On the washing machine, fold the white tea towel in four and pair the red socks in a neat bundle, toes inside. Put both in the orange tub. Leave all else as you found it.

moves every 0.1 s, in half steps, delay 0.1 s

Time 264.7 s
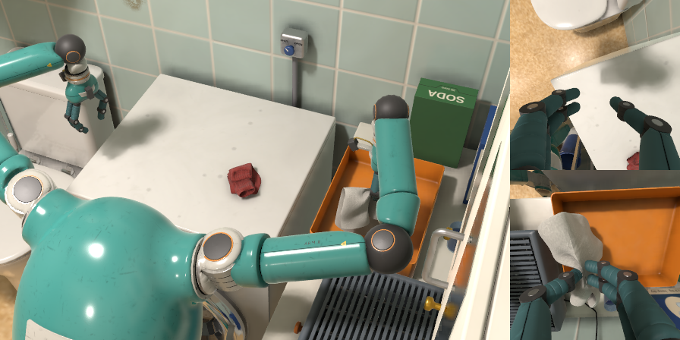C547 R567789503500600500537500593001t500475643i512493643m488494644e559752432 L385798574500600501569499573043t500530646i512470646m488471647e319748540

hold
hold
R495484482500502500500
R489470465
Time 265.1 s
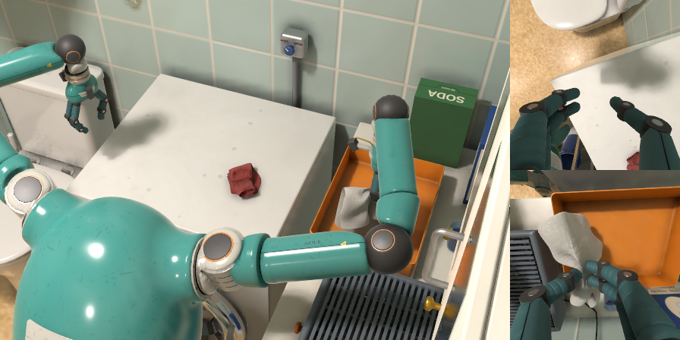C547 R567789503500600500537500593001t500475643i512493643m488494644e558752431 L385798574500600500569500573043t500530646i512470646m488471647e319748540

R482468447
R475474434
R471484424
R468496422498500502500e483518433
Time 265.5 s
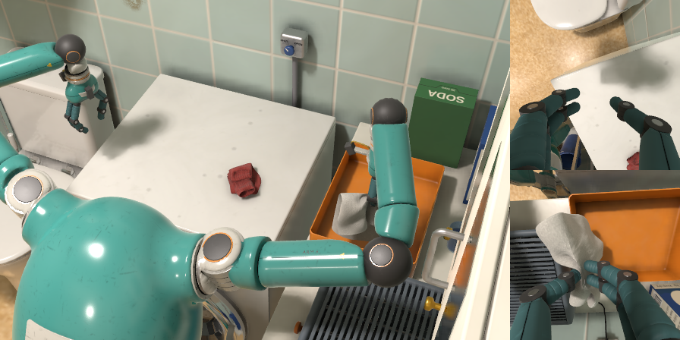C547 R564783492501600500538499593001t500475643i512493643m488494644e557753423 L385798574500600500569499573043t500530646i512470646m488471647e319748540

R468502422e481524435
R471506430
R480520451
R490536479
